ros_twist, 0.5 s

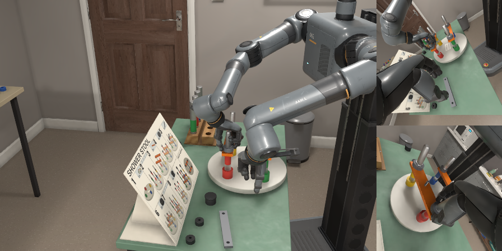R 484 75 167, -1 0 -100, -94 -34 1, 35, tips 17 21 123, 26 73 124, 6 73 124, -13 40 66. L 486 400 231, 0 0 -100, 0 100 0, 49, tips 17 -14 123, 27 -79 125, 6 -79 125, -13 -40 67. Base. Camera 800 1314 916, -12 -88 -46, -99 15 -3

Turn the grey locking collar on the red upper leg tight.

right_twist: {linear: {x: -0.001, y: -0.001, z: -0.002}, angular: {x: -0.01, y: 0.00, z: -0.89}}
right_gripper: {position: 0.014}
right_thumb: {thumb_x: 0.007, thumb_y: 0.068, thumb_z: -0.030}
right_index: {index_x: -0.001, index_y: -0.034, index_z: -0.011}
right_middle: {middle_x: 0.000, middle_y: -0.035, middle_z: -0.015}
right_ring: {ring_x: 0.000, ring_y: 0.000, ring_z: -0.006}
left_twist: {linear: {x: 0.000, y: 0.000, z: 0.000}, angular: {x: 0.00, y: 0.00, z: 0.00}}
left_gripper: {position: 0.049}
left_thumb: {thumb_x: 0.000, thumb_y: 0.000, thumb_z: 0.000}
left_index: {index_x: 0.000, index_y: 0.000, index_z: 0.000}
left_middle: {middle_x: 0.000, middle_y: 0.000, middle_z: 0.000}
left_ring: {ring_x: 0.000, ring_y: 0.000, ring_z: 0.000}
cmd_vel: {linear: {x: 0.000, y: 0.000}, angular: {z: 0.000}}
